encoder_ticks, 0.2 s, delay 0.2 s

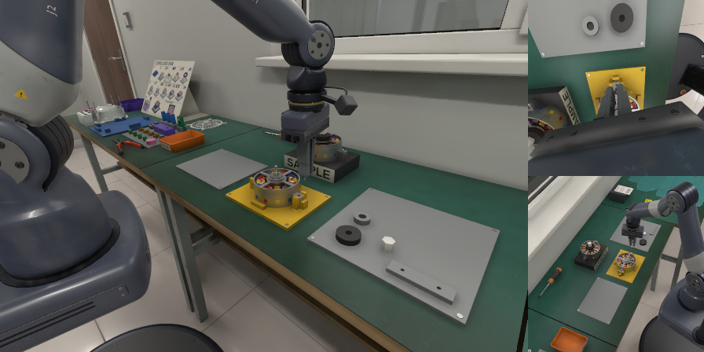R joints 10 35 91 -1 54 -125, 491 -80 105, 0 -1 -100, -91 -42 0, 8. Torso joints 428. Base. Camera 174 -464 343, 44 78 -45, 85 -52 -6
2165,2441,3087,2041,2661,628,8,428,0,0,2048

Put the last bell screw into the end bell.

2142,2480,3112,2046,2597,574,0,428,0,0,2048
